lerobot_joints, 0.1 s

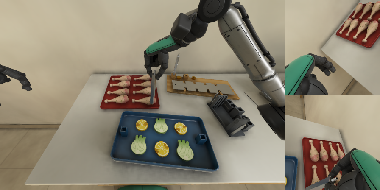R joints 78 34 -42 113 75 -92 12, 475 -41 220, -1 0 -100, 59 81 0, 2, tips 15 34 124, 16 58 125, 7 45 63, -10 42 56, -22 42 51. L joints 81 114 -56 123 111 -62 -9, 392 409 204, 1 0 -100, -94 34 -1, 64, tips 15 -7 124, 24 -86 126, 6 -86 126, -10 -40 66, -21 -39 59. Torso joints 198. Base. Head 0 34. Camera 167 0 427, 71 0 -71, 0 -100 0
{"right_j1.pos": 77.9, "right_j2.pos": 33.5, "right_j3.pos": -42.3, "right_j4.pos": 112.7, "right_j5.pos": 74.9, "right_j6.pos": -92.4, "right_j7.pos": 12.0, "right_grip.pos": 2, "right_thumb_x.pos": 14.6, "right_thumb_y.pos": 34.1, "right_thumb_z.pos": 123.7, "right_index_x.pos": 16.1, "right_index_y.pos": 57.5, "right_index_z.pos": 124.9, "right_middle_x.pos": 6.8, "right_middle_y.pos": 44.7, "right_middle_z.pos": 63.2, "right_ring_x.pos": -9.9, "right_ring_y.pos": 42.2, "right_ring_z.pos": 56.2, "right_little_x.pos": -21.8, "right_little_y.pos": 42.1, "right_little_z.pos": 50.9, "left_j1.pos": 80.7, "left_j2.pos": 114.3, "left_j3.pos": -56.0, "left_j4.pos": 122.7, "left_j5.pos": 111.0, "left_j6.pos": -61.7, "left_j7.pos": -9.2, "left_grip.pos": 67, "left_thumb_x.pos": 15.0, "left_thumb_y.pos": -7.1, "left_thumb_z.pos": 124.5, "left_index_x.pos": 23.6, "left_index_y.pos": -86.0, "left_index_z.pos": 125.8, "left_middle_x.pos": 6.4, "left_middle_y.pos": -86.4, "left_middle_z.pos": 125.7, "left_ring_x.pos": -10.3, "left_ring_y.pos": -40.0, "left_ring_z.pos": 66.0, "left_little_x.pos": -21.3, "left_little_y.pos": -39.2, "left_little_z.pos": 59.5, "t1.pos": 197.9, "forward.pos": 0.0, "left.pos": 0.0, "turn_left.pos": 0.0, "pan.pos": 0.1, "tilt.pos": 34.5}

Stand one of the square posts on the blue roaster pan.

{"right_j1.pos": 78.1, "right_j2.pos": 29.0, "right_j3.pos": -43.8, "right_j4.pos": 115.6, "right_j5.pos": 77.7, "right_j6.pos": -92.8, "right_j7.pos": 10.1, "right_grip.pos": 0, "right_thumb_x.pos": 16.2, "right_thumb_y.pos": 49.2, "right_thumb_z.pos": 118.7, "right_index_x.pos": 18.7, "right_index_y.pos": 43.5, "right_index_z.pos": 119.3, "right_middle_x.pos": 6.8, "right_middle_y.pos": 44.7, "right_middle_z.pos": 63.0, "right_ring_x.pos": -10.4, "right_ring_y.pos": 41.7, "right_ring_z.pos": 56.9, "right_little_x.pos": -21.4, "right_little_y.pos": 42.1, "right_little_z.pos": 50.7, "left_j1.pos": 80.7, "left_j2.pos": 114.4, "left_j3.pos": -56.0, "left_j4.pos": 122.6, "left_j5.pos": 111.0, "left_j6.pos": -61.6, "left_j7.pos": -9.3, "left_grip.pos": 67, "left_thumb_x.pos": 14.8, "left_thumb_y.pos": -7.7, "left_thumb_z.pos": 124.4, "left_index_x.pos": 23.6, "left_index_y.pos": -86.0, "left_index_z.pos": 125.8, "left_middle_x.pos": 6.4, "left_middle_y.pos": -86.5, "left_middle_z.pos": 125.7, "left_ring_x.pos": -10.4, "left_ring_y.pos": -40.1, "left_ring_z.pos": 66.2, "left_little_x.pos": -20.7, "left_little_y.pos": -39.2, "left_little_z.pos": 58.6, "t1.pos": 197.9, "forward.pos": 0.2, "left.pos": 0.2, "turn_left.pos": 0.0, "pan.pos": 0.0, "tilt.pos": 34.4}
